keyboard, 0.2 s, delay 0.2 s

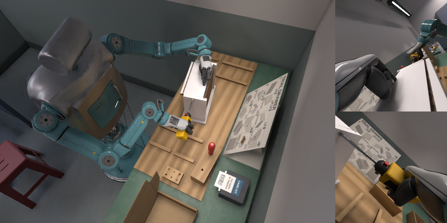R -15 988 478, 30 95 -9, 87 -31 -37, 0, tips 19 54 99, 25 50 112, 5 41 99. L 86 924 716, -8 74 -67, -17 65 74, 0, tips 21 -44 80, 17 -48 125, 6 -44 75. Base. Camera 1172, -9 85 52, 99 11 0

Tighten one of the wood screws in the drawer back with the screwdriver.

R> f1 L> f1
